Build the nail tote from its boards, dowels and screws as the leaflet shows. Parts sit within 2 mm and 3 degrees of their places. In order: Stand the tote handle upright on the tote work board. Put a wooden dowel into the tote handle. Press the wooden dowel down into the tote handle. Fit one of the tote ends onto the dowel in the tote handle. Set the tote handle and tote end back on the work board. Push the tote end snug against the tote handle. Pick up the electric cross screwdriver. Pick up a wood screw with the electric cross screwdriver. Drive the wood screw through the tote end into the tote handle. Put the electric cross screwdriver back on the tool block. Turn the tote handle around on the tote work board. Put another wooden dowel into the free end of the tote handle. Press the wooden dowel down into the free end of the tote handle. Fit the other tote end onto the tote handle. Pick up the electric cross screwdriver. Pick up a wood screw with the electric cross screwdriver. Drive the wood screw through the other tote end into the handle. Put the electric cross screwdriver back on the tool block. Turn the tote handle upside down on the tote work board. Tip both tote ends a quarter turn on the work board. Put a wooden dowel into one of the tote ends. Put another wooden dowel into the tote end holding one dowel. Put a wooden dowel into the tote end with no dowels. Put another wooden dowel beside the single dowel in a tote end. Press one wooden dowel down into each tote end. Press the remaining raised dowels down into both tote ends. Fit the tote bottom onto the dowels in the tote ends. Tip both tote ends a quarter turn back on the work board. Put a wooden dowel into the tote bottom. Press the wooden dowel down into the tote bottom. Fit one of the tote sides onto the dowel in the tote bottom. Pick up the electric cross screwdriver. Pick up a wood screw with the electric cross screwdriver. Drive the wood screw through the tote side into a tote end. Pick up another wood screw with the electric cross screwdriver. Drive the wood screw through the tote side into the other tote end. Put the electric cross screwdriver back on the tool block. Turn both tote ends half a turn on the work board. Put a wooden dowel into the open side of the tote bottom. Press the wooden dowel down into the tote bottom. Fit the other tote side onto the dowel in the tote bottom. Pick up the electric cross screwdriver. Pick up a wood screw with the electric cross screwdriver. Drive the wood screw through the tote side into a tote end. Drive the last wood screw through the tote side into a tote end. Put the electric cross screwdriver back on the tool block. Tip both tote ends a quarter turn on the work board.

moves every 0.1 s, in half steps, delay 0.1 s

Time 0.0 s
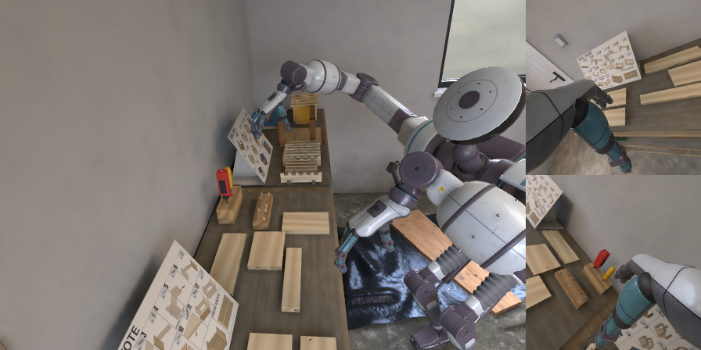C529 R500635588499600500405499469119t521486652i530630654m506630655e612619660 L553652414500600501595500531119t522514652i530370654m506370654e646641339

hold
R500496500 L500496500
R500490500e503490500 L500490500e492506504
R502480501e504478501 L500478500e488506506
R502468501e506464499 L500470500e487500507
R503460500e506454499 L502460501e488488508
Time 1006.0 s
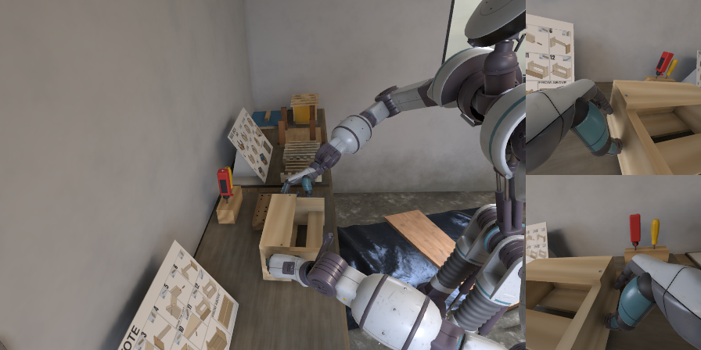C529 R516694532482574436402492519038t517518653i521598654m508554593e638631633 L502695449503574567599508487038t517482653i521401655m509445593e619672343

R498500465t511499501 L509500533i502501500
R498496465t512499501 L509496533t511501501
R498488465t513499501i502501501 L509488533t512501501
R500478464494492498500t514498501 L509478533506506499500t513502501i502502501
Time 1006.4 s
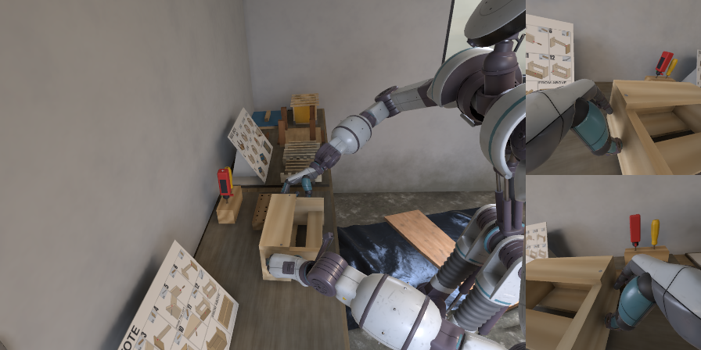C529 R515694532482575436402492519037t517519653i521599655m508554593e638631633 L502695449503575566599507487037t517481653i521400654m509445593e619672343

R500468464492492494500t515498501 L509468530505506494500t514503501
R499464463492492488500t516497501 L509468530504506488500t515503501i503504501
R495468465489492481500t517496501i503498500 L509472530503508480500t516504500
R492472465490492474500t518495501 L506476531503506471500t517504500
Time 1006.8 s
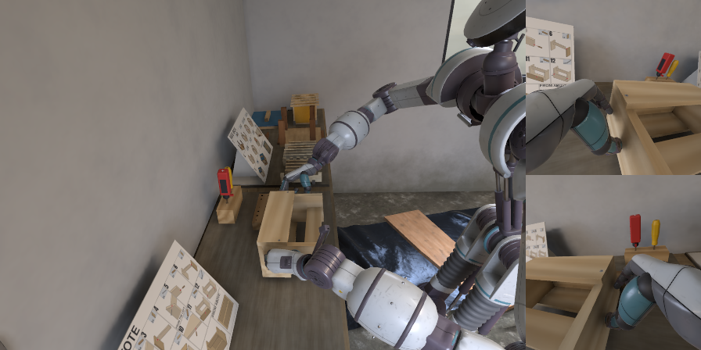C529 R515689532487575435402499519037t516520653i520601655m508554593e636627634 L501690449507575566599502488037t517481653i521400655m509445593e616670343

R492472465488492470500t519495501i503497500 L506478531502506468500t517504500i503504500
R492472465488494470500t520495500 L507478529501506467500t518504501
R495474465488494470500t520495500 L509478530502504466500t519504501i503504500
R496476463488494470500t521496500 L509480530502504466500t520504501
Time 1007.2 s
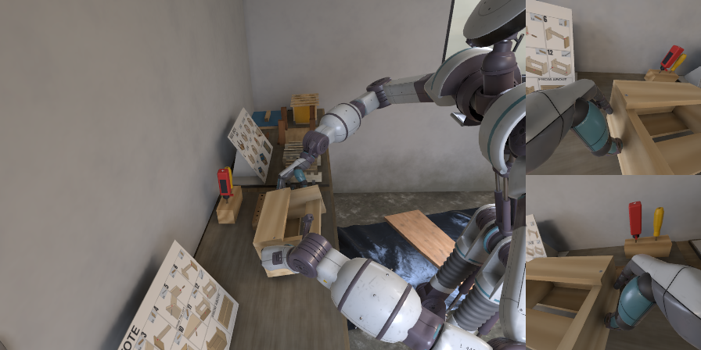C529 R514685532504574433404521518038t517519653i521599655m508554593e628620635 L501686449523574563597480488038t518481653i521400655m509445593e607666343

R495480465488494470500i503497501 L509484530501504467500
R495486465488496470500t521496501e448500481 L509490530501502467500t521504500i504504500
R495490465489496468500t521495501 L509494530502502468500i504505500
R496492463489498468500 L509496530504502467500
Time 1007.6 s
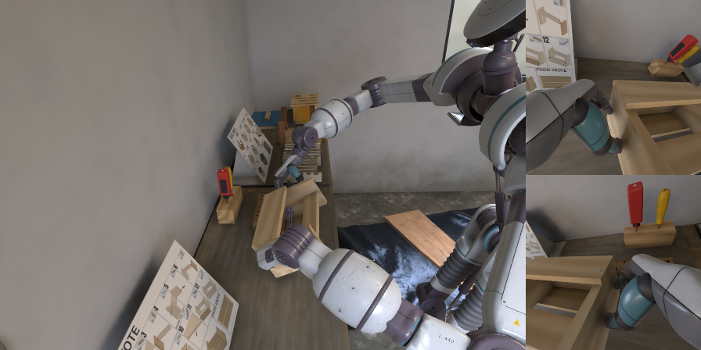C529 R514683532520568430411542515037t518519653i521599655m508554593e621618633 L501683449539568561590458490038t518482653i521401654m509445593e597663346

R498490465489498468500i504496500 L509494530502500468500
R498492465488498470500t522494500 L512494530501500467500
R499496463488498470500 L512500530501500467500t521503501
R499500466489498468500 L512502530501498467500
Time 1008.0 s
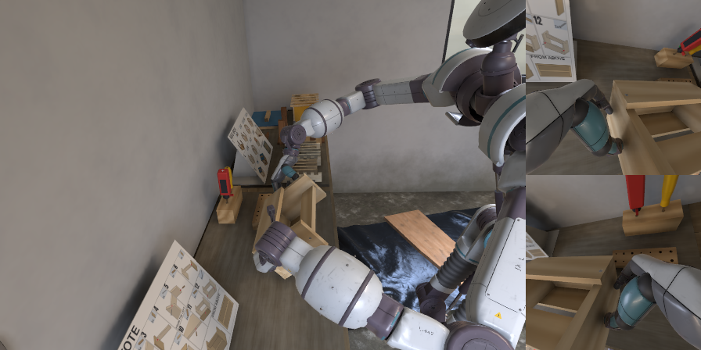C529 R513682531536559428422562512038t518519653i521599655m508554593e613618629 L502683448554559560578438491038t519482653i521401654m509445593e589661350

R499502466489500468500t522494500 L511504532501498467500i504506501
R500504464491500467500i504495499 L510504529501498467500
R502502463492500468500 L510506529501498467500
R502502463492500468500 L513506528499496469500i505507500
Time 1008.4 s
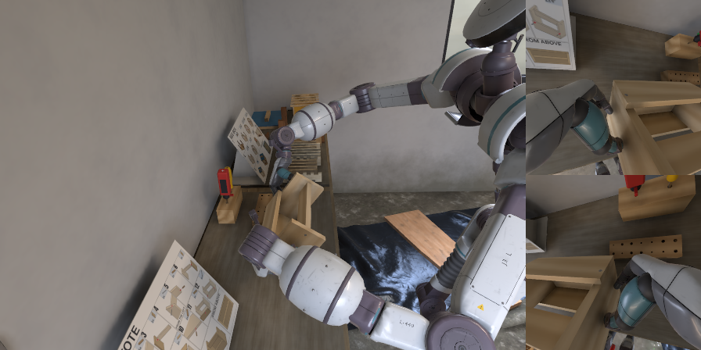C529 R513683531549547426439579509038t519519653i521600654m508554593e606620625 L503684448566547559562422493037t519481653i521400655m509445593e582659355

R502504463491500470500t522494500i504494500e455510466 L515506530499496469500t522505500
R503506464492500468500i505494501 L515508530499498469500
R503508464492500468500t523494501i505493501 L515510530501498467500i505507500e475500531
R503512464492500468500t523493501 L513514531499496466500e472490521
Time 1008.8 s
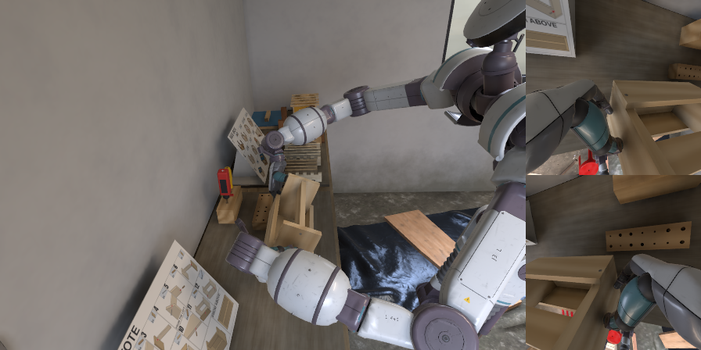C529 R514684531558532425458590506038t519518653i521600654m508554593e598622619 L504686448574532558543410495038t519481653i521401655m509445593e577659360

R503512464492500468500i505493501 L515516530498496468500t522506500i505508500e473484514
R503508464494500469500 L515512530499496469500t523506500e472480513
R504508463495502471500 L515512530498496470500e474480513
R506510464496502473500 L515512530499496473500i505508500e476480511
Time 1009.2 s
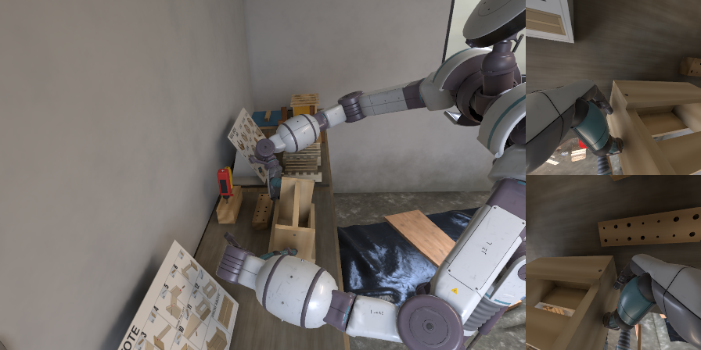C529 R514687531564516425479598503038t520518654i521599655m508554593e591625613 L505689448579515559521402498038t519482653i521401655m509445593e571654363

R506508464496500479500t522493499 L513506531498498480500e481486511
R503502464497500487500i505493500 L513502531499498489500t524505500e491496511
R503498464 L512500533i506508500
Lt524505500i506508500
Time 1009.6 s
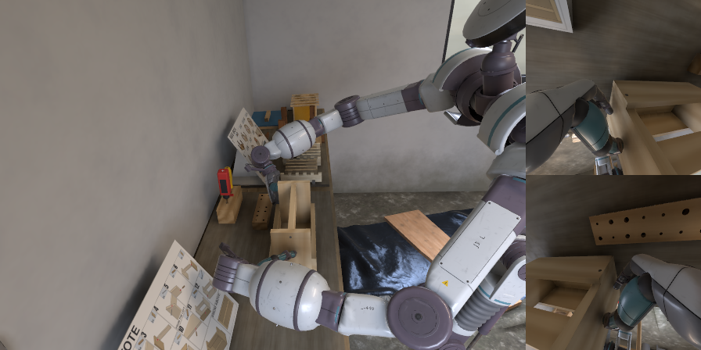C529 R514690531566506425492600501038t521518653i521598655m508554593e587628608 L505691447581506559508400499038t519482653i521401655m509445593e567651364

R506492464t522494500
R506492464t523494500 Li505508500
hold
Rt523495500 Lt524505500
hold
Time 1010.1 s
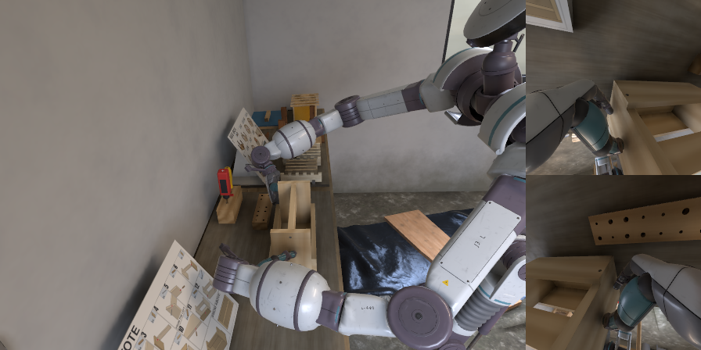C529 R514690531566507425492600502039t521517653i521598654m508554593e587628607 L505691447581506559508400499038t520483653i522402655m509445593e567651364

R503496464i505494501 L509496533500500500500
R503502464t524495500 L506498533500502500500e488492508
R503508464500502500500 L505506535t525504500e488490506
R503510464 L506510533e493492502
